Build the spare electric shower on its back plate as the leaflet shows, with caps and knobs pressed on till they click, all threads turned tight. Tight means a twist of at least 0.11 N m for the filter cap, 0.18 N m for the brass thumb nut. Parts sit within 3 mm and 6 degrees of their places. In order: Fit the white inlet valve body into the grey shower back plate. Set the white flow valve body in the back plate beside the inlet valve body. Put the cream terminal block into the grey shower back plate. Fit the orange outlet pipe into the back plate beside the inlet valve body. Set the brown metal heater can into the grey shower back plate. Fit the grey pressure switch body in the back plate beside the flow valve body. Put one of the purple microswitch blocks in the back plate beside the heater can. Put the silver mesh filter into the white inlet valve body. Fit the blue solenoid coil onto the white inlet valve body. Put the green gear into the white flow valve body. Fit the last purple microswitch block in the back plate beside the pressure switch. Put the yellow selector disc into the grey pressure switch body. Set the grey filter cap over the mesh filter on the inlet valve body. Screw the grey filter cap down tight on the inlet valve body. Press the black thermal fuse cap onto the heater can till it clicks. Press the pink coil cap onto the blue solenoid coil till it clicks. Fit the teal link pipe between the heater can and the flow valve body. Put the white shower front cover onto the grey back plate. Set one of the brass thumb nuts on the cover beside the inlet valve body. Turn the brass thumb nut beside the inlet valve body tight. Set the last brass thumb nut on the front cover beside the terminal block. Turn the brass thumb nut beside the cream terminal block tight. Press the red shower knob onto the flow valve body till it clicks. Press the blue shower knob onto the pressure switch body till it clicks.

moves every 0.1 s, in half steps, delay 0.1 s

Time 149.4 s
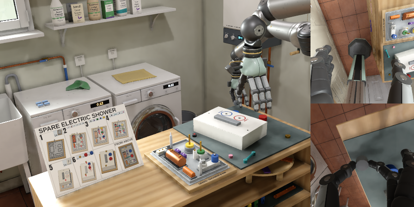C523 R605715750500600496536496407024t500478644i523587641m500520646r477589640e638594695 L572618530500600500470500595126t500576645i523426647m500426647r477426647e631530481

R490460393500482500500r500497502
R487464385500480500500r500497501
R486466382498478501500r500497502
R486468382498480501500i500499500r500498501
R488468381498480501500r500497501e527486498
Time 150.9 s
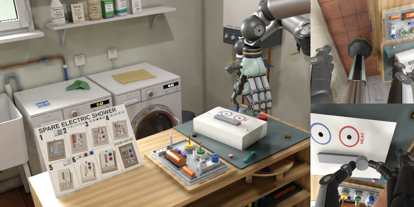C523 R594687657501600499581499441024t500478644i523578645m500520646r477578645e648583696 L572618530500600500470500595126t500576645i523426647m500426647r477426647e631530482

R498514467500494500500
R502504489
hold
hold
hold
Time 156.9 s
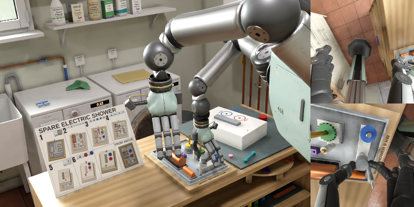C523 R537706581503600496573495432024t500478644i523578645m500520646r477578645e584589618 L498618465500600500484500599126t500576645i523426647m500426647r477426647e549530408

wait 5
R503500497498500501500
R503502497
R504506499
R502508499500506500500
R502506499500544500500
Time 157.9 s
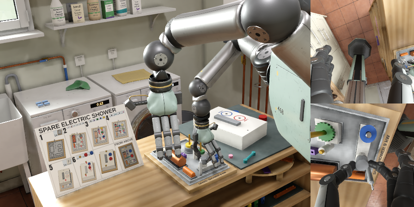C523 R537707581502600495573495432024t500478644i523578645m500520646r477578645e584590618 L498618465500600500484500599126t500576645i523426647m500426647r477426647e549530408

R502504499500584500500t500508498m500486495
R504504499500602500500t500503500m500495499
R504504499500598500500t500499500m500500501
R504504499498560501500m500501500
R502502499498522501500t500499500
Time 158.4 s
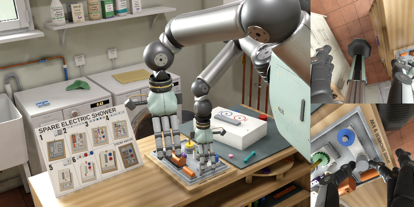C523 R537708581499600495508495400026t500477645i523578645m500521646r477578645e585589619 L498618465500600500484500599126t500576645i523426647m500426647r477426647e549530408

R502498499500504500500t500499500m500501500
Rt500497500m500503500
Rm500503500
Rt500497500i500505498m500503500r500505498
R504498499497494499500i500513493m500502500r500513493
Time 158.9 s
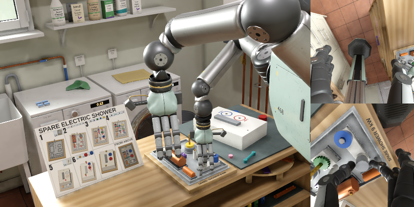C523 R537708581499600494504494400031t500475645i523578645m500524646r477578645e585588619 L498618465500600500484500599126t500576645i523426647m500426647r477426647e549530408

R503494501490460495500t500498500i500516491m500502500r500514492
R503490501482422492500i500517488r500513492e494510502
R500492500486406492500i500513491r500512491
R497494499495402498500i500509493r500510492
R501498497500404500500i500505496r500508494
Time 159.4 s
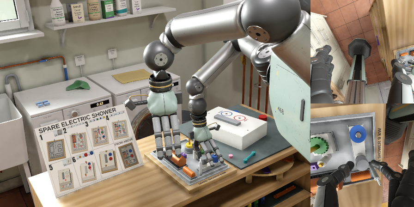C523 R537707581508599486549484414036t500473645i523597633m500526646r477594636e584590618 L498618465500600500484500599126t500576645i523426647m500426647r477426647e549530408

R502498495500404500500
R502498495500404500500i500502498
R501498497501404502500i500503497
R501498497501404502500
R502498495501412502500t500501500i500502498m500499500
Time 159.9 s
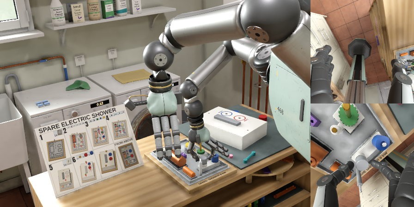C523 R537707581515599497598484487036t500472645i523600631m500526646r477602629e576594617 L498618465500600500484500599126t500576645i523426647m500426647r477426647e549530408

R503498497500444500500t500504500m500496500
hold
Rt500504500m500496500
Rt500504500m500496500
Rm500495499
Rt500507498i500499500m500488496r500497502
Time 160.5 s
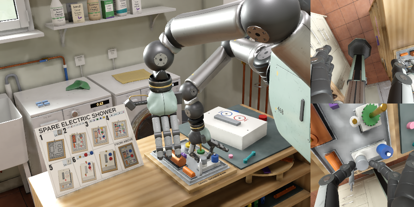C523 R537707581515599503595485529028t500477645i523600632m500522646r477602629e574595617 L498618465500600500484500599126t500576645i523426647m500426647r477426647e549530408

Rt500511496i500496503m500482493r500494505
Rt500512496i500494505m500482493r500494505
R504502499502504499500t500513496i500495504m500482494r500494505
R504504499502516499500i500497502r500494505
R502502499500548500500t500512496i500497502r500493505
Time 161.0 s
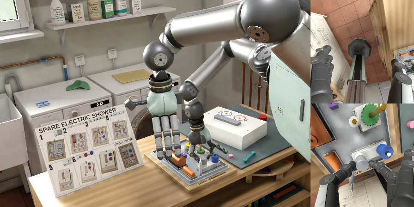C523 R537707581515599503595485526024t500478644i523592638m500520646r477595635e574595617 L498618465500600500484500599126t500576645i523426647m500426647r477426647e549530408

R503502501500580500500r500494504
R504502500500596500500i500497502m500481493
R504502500500598500500r500496502
R504502500500598500500r500496503
R504502500500600500500r500495503e527490505
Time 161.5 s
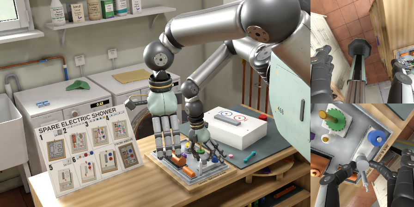C523 R537707581513599492587485453024t500479644i523588641m500521646r477587641e577593618 L498618465500600500484500599126t500576645i523426647m500426647r477426647e549530408

R506502500500598500500
R506502500500598500500t500508497m500485495r500500499
R506502498499600498500t500503499m500495499r500503498
R506502498497592499500t500499500m500501500e524492502
R506502498498558501500r500501500
